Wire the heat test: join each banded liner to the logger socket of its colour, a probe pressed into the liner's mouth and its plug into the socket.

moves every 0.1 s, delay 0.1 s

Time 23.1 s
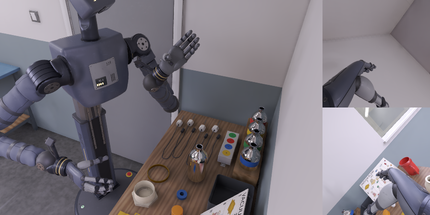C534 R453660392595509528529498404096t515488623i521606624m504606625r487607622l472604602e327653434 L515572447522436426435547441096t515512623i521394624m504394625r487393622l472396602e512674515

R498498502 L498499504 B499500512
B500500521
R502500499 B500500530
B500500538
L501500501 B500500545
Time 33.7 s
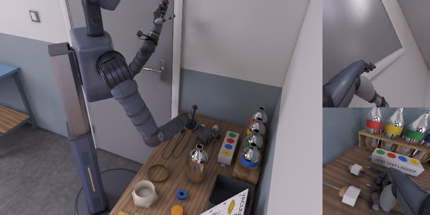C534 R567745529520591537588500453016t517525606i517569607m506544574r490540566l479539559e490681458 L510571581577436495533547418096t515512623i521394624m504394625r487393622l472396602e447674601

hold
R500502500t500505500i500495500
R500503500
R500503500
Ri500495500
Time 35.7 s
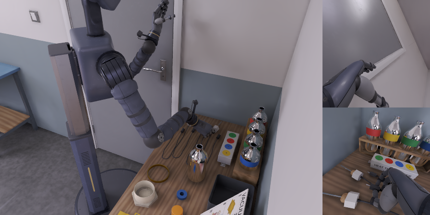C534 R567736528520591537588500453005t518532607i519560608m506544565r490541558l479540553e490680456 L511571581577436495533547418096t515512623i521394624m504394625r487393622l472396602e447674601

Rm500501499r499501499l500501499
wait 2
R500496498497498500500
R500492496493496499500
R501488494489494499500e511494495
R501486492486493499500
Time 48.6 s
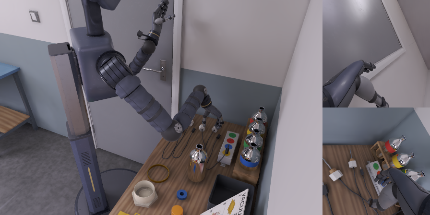C534 R566712520481598493598519502051t515514624i521580625m504580625r487581622l472583609e509668454 L511571580577436495533547418096t515512623i521394624m504394625r487393622l472396602e447674601

R489512526514510508500
R489514524513509508500
R490514523512508507500e492508510
R491513520511507506500
R493511516510507505500
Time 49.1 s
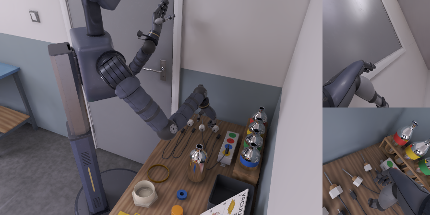C534 R561718533470594518595532493051t515514624i521580625m504580625r487581622l472583609e504673461 L511571581577436495533547418096t515512623i521394624m504394625r487393622l472396602e447674601

R494509513507505504500
R495507509505503503500
hold
R499501501
R500500500
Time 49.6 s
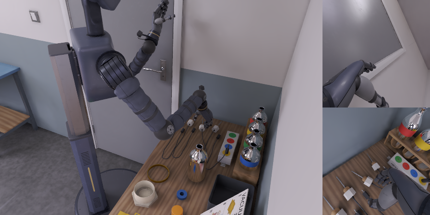C534 R558722539466589529592538491051t515514624i521580625m504580625r487581622l472583609e502675463 L511571580577436495533547418096t515512623i521394624m504394625r487393622l472396602e447674601

hold
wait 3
R505504504500502500500
R511509508500503500500
R513512511500504500500
R513514511500504500500
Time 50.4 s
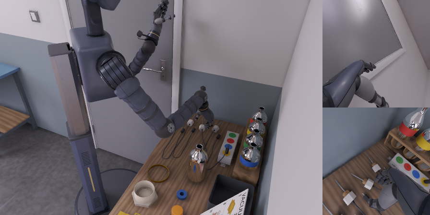C534 R562725542467589531592538487051t515514624i521580625m504580625r487581622l472583609e503674467 L511571580577436495533547418096t515512623i521394624m504394625r487393622l472396602e447674601

R510518509
R506521506500502499500
R501520503
R498517501
R497513500500500500500
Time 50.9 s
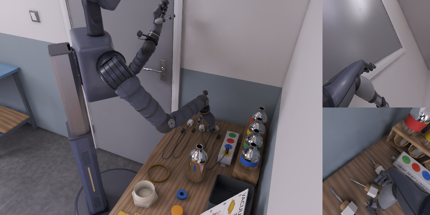C534 R565735545469590531591537485051t515514624i521580625m504580625r487581622l472583609e503674473 L511571581577436495533547418096t515512623i521394624m504394625r487393622l472396602e447674601

R498509500
R499505500
hold
hold
R500503500t500505500i500496500m500497500r500496500l500497500
R500504500i500495500m500496500r500495500l500496500
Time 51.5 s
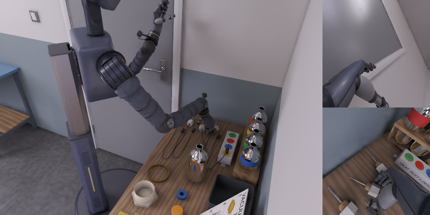C534 R564738545469590531591537485051t515514624i521580625m504580625r487580621l472583609e502674474 L510571580577436495533547418096t515512623i521394624m504394625r487393622l472396602e447674601

Rt500505500i500495500m500496500r500495500l500496500
Rt500504500i500495500m500496500r500496501l500496500
Rt500504500i500496500m500496500r500496501l500496500
Rt500504500i500496500m500496500r500496500l500496500
Rt500504500i500496500m500496500r500495500l500496500
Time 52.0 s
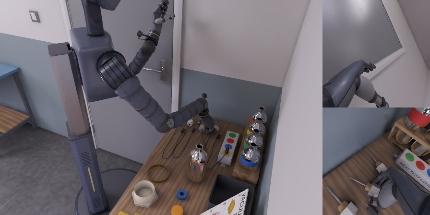C534 R564738545469590531591537485036t515521625i521572625m504573625r488572622l472576609e502674474 L511571581577436495533547418096t515512623i521394624m504394625r487393622l472396602e447674601

Rt500505500i500496500m500496500r500495500l500495500
R500500500t500505500i500496500m500496500r500495500l500495500
Rt501507499m500499500l500495500
R500497500t502523493i500490497m500496498r500499500
R500493500t504537485i499482494m500491497
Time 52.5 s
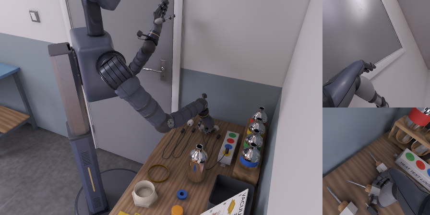C534 R564739545468590531591538485030t515524625i521569626m504570625r488565621l472568609e502674474 L511571580577436495533547418096t515512623i521394624m504394625r487393622l472396602e447674601

R500489500t504539482i499478492m500489496
R500487500t504538483i499476492m500486496r500498500l501498500
R500486500i500475491
R500486500t504536484m501485495
R500488500
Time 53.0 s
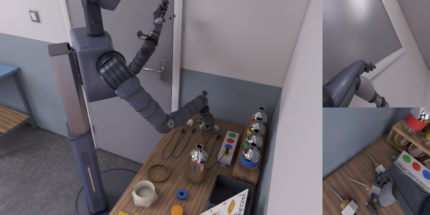C534 R564732545469590531591537485027t515528624i522570625m504571625r488564621l473566609e503674472 L511571580577436495533547418096t515512623i521394624m504394625r487393622l472396602e447674601

R500491500
R500495500
hold
hold
R502493499497498498500
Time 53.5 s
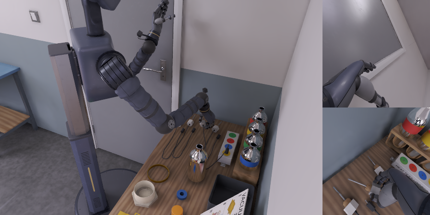C534 R564729545469590532591538485027t515528624i523569625m505571625r488563621l473566609e503674472 L511571581577436495533547418096t515512623i521394624m504394625r487393622l472396602e447674601

R504486498494495496500e509494497
R506478497492493493500e512491497
R507474496490491492500
R507471496488490491500
R507470495487489491500
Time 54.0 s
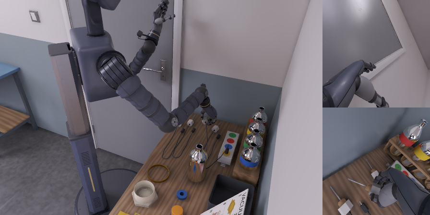C534 R567720543476596515596526491027t515528624i523569625m505571625r488563621l473566609e508669471 L511571580577436495533547418096t515512623i521394624m504394625r487393622l472396602e447674601

R507469495487489491500
R507470495487489490500
R508470495487489490500
R508470495488489491500
R507471495488490491500
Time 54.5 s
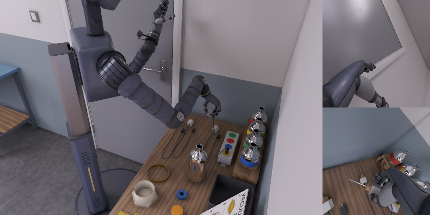C534 R572703539493599488599508507027t515528624i523569625m505571625r488563621l473566609e515663470 L511571581577436495533547418096t515512623i521394624m504394625r487393622l472396602e447674601

R507472494487490490500
R509473494487489490500
R510474493487489491500
R511476491487489491500e513485493
R512476490488489490500e512485490
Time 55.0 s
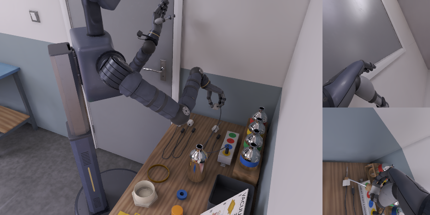C534 R578687534518591463595493529027t515528624i523569625m505571625r488563621l473566609e521656468 L511571581577436495533547418096t515512623i521394624m504394625r487393622l472396602e447674601

R513478490488490490500e510486490
R514479489488490491500
R515481488487489491500
R516482487487489490500t505536483i497475491m500485494
R518484486487490490500
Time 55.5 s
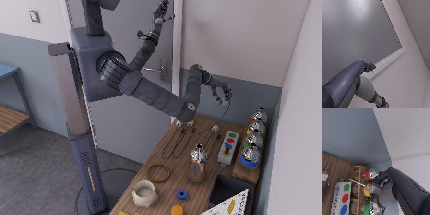C534 R587675527542575449586487550027t515528624i522569625m505571625r488563621l473566609e526649461 L511571581577436495533547418096t515512623i521394624m504394625r487393622l472396602e447674601

R519484485488490490500
R519486484488489491500
R520486483488489490500
R522485482488489490500
R523485481487489490500
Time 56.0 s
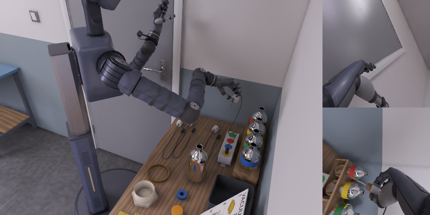C534 R597667519562555444573486567027t517528624i519570625m504569625r488563621l473566609e528643451 L511571581577436495533547418096t515512623i521394624m504394625r487393622l472396602e447674601

R524486481487490490500t502536484
R525489481488490491500e501485478
R526491480489490492500
R526494480491492493500
R526499481495496496500t501536484
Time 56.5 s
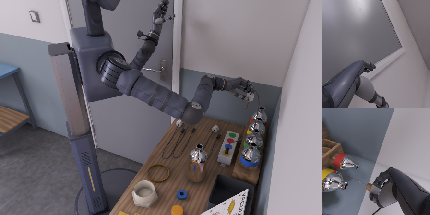C534 R612660508579531448557493582027t517528624i519570625m504569625r488563621l473566609e528636440 L511571581577436495533547418096t515512623i521394624m504394625r487393622l472396602e447674601

R526502482
R522505486
R515506490
R507504495
Rt500536484
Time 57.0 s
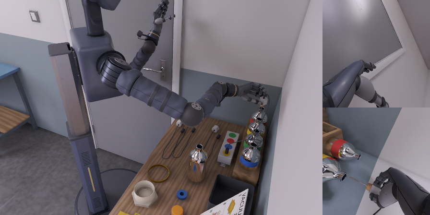C534 R623662500581528449555494583027t517528624i519570625m504569625r488563621l473566609e527636438 L511571581577436495533547418096t515512623i521394624m504394625r487393622l472396602e447674601

hold
R500500501
hold
hold
hold
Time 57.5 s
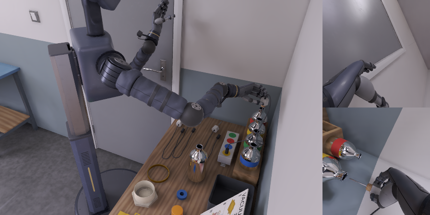C534 R623662500581528449555494583027t515528624i519569625m504570625r488563621l473566609e527636439 L511571581577436495533547418096t515512623i521394624m504394625r487393622l472396602e447674601

R499502501498500501500
R499506502496499502500
R500511502
R500515501499500500500
R500520500
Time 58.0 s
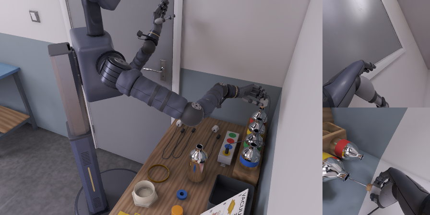C534 R623666501581528448554498584027t514528624i519569625m504570625r488563621l473566609e527637440 L511571581577436495533547418096t515512623i521394624m504394625r487393622l472396602e447674601

R499523500e499507505
R500525499
R500524500
R499522500
R499518500
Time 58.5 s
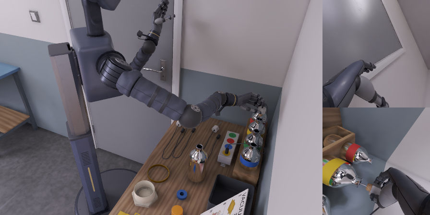C534 R623679501581527448554498584027t514528624i519569625m504570625r488563621l473566609e526642443 L511571581577436495533547418096t515512623i521394624m504394625r487393622l472396602e447674601

R500514500
R500509500
R500505500
hold
hold
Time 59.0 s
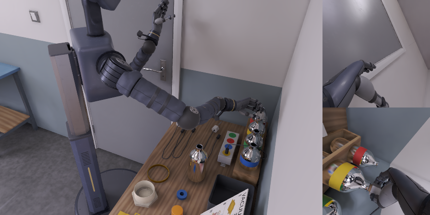C534 R623684501581527448554498584027t514528624i519569625m504570625r488563621l473566609e525644444 L511571580577436495533547418096t515512623i521394624m504394625r487393622l472396602e447674601

hold
hold
R500502500t503542479i501471489m501483493
R500506500t503544477i501470488
R499508500t504544477
R499508499m500481493
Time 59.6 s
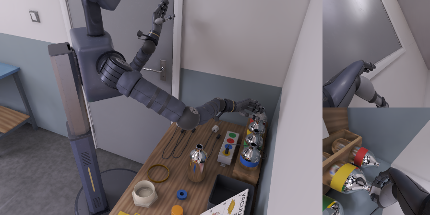C534 R623685501581527448554497584027t512528624i522569625m505571625r488563621l473566609e525645445 L510571581577436495533547418096t515512623i521394624m504394625r487393622l472396602e447674601

R498512498i498471489
R499514497
R499517496t509544478
R498520495
R497523494t512546475i493474490m501484495
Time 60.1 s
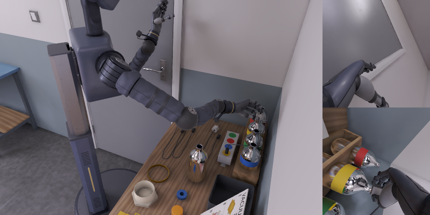C534 R623687501582526449554495584025t508529623i528567625m504571625r488563622l473566609e524647446 L509571581577436495533547418096t515512623i521394624m504394625r487393622l472396602e447674601

R498523493
hold
R498520495
hold
hold
R499514497t507523491i499484496m501490497r501499500
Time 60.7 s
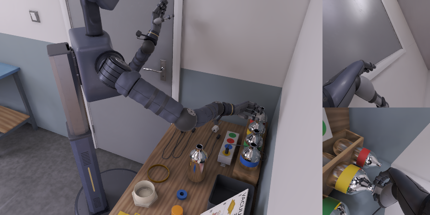C534 R622688500582525449554495584025t506532622i521571626m503574626r484565622l473566609e524648445 L509571581577436495533547418096t515512623i521394624m504394625r487393622l472396602e447674601

R500509498t501500500i500499500m500499500r501500500
R501504498t500499500i500501500m500501500r500502500l500502500
R500501499t500497500i500502500m500502500r500503500l500503500
R499499500t500497500i500503500m500503500r500505500l500505500e503494500
R498498501t502488500i499506499m500506499r500508500l500509500
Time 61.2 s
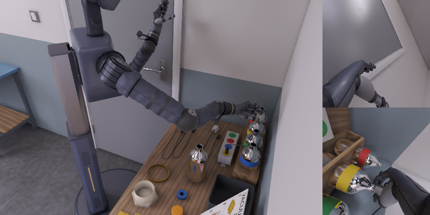C534 R622688500581527448554497584031t506530622i522575626m503577626r483566622l473568609e524646444 L511571580577436495533547418096t515512623i521394624m504394625r487393622l472396602e447674601

R493496504t506482501i499513499m501513498r502514500l499512501
R487494508t507485501m501508499r502514500l499511500
R480491513t506492501i500504500m501501500r503510500l500509499
R476490515i500496500m500495500r502503500
R474490515t502499501
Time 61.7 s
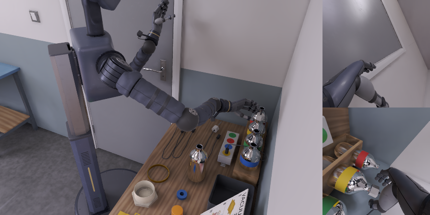C534 R615685504581527448554497584059t513512624i521586625m504586625r486584622l472583609e524646443 L511571580577436495533547418096t515512623i521394624m504394625r487393622l472396602e447674601

R475491515r501499500
R479492513
R484494510
R491497506
hold
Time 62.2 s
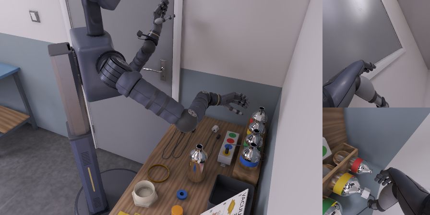C534 R604681511581527448554498584057t514511625i521582625m504583625r487583622l472585609e523647444 L510571581577436495533547418096t515512623i521394624m504394625r487393622l472396602e447674601

hold
hold
Ri500501501m500499500
Rt501495500i499507501m500489497r500494498l501499500
Rt501486501i497515501m501474482r501473487l502483499
Rt500480499i495519498m502467464r502462468l506460485
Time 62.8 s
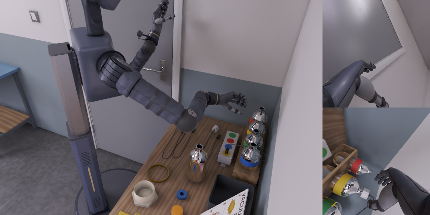C534 R604681511581527448554498584062t515501626i519594627m504562613r488564614l474573609e523647444 L511571581577436495533547418096t515512623i521394624m504394625r487393622l472396602e447674601

Rt500483498i495515497m502475460r502467455l506458463
Rt500490498m501488473r502485460l504475458
Ri499503499l501493470
Rm500498493l500501486
Rm500500495r500500498
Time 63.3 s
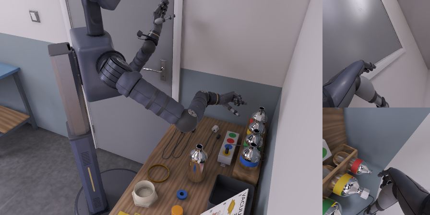C534 R604681511581527448554498584071t515488623i515605624m506543578r490540567l479538563e523647444 L511571581577436495533547418096t515512623i521394624m504394625r487393622l472396602e447674601

Rr500500499l500501497
hold
hold
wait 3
R498500502503502502500
R495501504507504504500
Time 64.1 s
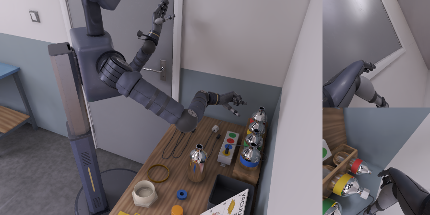C534 R604681511580529448555497583072t515488623i515605624m506544574r490540566l478539560e523647444 L511571580577436495533547418096t515512623i521394624m504394625r487393622l472396602e447674601

R491503507511505505500e500503505
R489504509514506506500
R489504510515507507500
R489505510515507508500
R488504510516507508500
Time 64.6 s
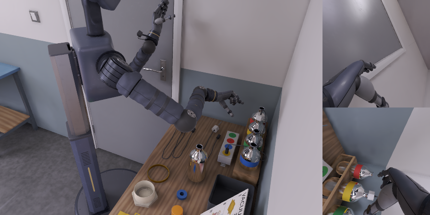C534 R598684516569551449566484574072t515488623i515605624m506544574r490540566l478539560e523650447 L511571581577436495533547418096t515512623i521394624m504394625r487393622l472396602e447674601

R488504509516507508500
R488505509516508507500
R489504509516508507500
R489504509516507508500e497505504
R488505509516507508500
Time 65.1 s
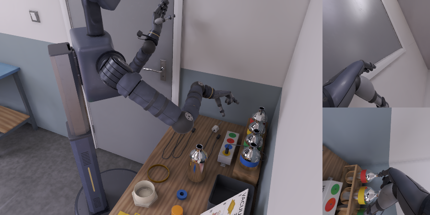C534 R591687522553576462579473555072t515488623i515605624m506544574r490540566l478539560e520654450 L511571581577436495533547418096t515512623i521394624m504394625r487393622l472396602e447674601

R488505509516507508500
R489505508515507508500
R489505508515508507500
R489506508516508507500
R490506508516507508500
